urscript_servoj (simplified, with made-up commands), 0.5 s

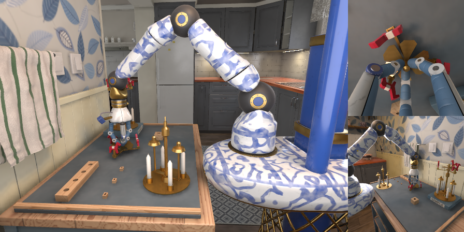R joints 14 38 -2 94 2 47 48, 543 -134 879, 1 0 -100, 43 -90 1, 7, tips 0 -11 146, 11 6 146, -9 5 146. Torso joints 517. Camera 321 668 1191, 1 -97 -25, -100 -1 -1
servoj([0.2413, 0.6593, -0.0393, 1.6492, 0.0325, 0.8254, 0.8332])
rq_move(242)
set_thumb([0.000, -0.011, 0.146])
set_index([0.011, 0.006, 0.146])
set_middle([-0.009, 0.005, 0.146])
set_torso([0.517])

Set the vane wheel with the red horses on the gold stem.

servoj([0.2137, 0.5451, -0.0512, 1.6736, 0.0327, 0.9139, 0.8724])
rq_move(255)
set_thumb([0.000, 0.003, 0.139])
set_index([-0.008, -0.005, 0.134])
set_middle([0.011, -0.006, 0.133])
